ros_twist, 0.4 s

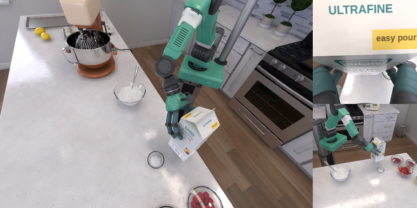R 631 10 174, 45 59 -67, 84 -54 8, 91, tips 18 -55 147, 18 52 147, -18 52 147, -18 -54 147. Camera 942 -56 652, -62 -14 -77, -32 94 9

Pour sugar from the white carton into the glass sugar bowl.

twist: {linear: {x: -0.050, y: -0.216, z: 0.067}, angular: {x: -0.30, y: -0.49, z: 0.09}}
gripper: {position: 0.076}
thumb: {thumb_x: 0.000, thumb_y: 0.000, thumb_z: 0.000}
index: {index_x: 0.000, index_y: 0.000, index_z: 0.000}
middle: {middle_x: 0.000, middle_y: 0.000, middle_z: 0.000}
ring: {ring_x: 0.000, ring_y: 0.000, ring_z: 0.000}
